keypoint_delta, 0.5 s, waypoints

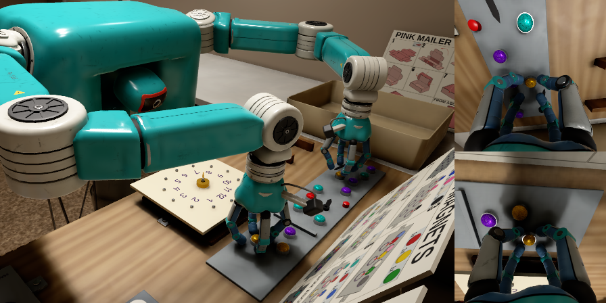R 73 401 469, 0 100 0, -99 0 -13, 31, tips 0 -22 123, 22 0 123, 0 22 123, -22 0 123. L 288 381 705, 0 100 0, -100 0 10, 33, tips 0 23 124, 23 0 123, 0 -23 123, -23 0 123. Base. Camera 419, 3 46 89, 100 -6 0

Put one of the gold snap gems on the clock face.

R500505500490499500511499502t500507500i495500500m500495500r506500500 L500500500504500500496500500i500500500m500500500r500500500 B500500500
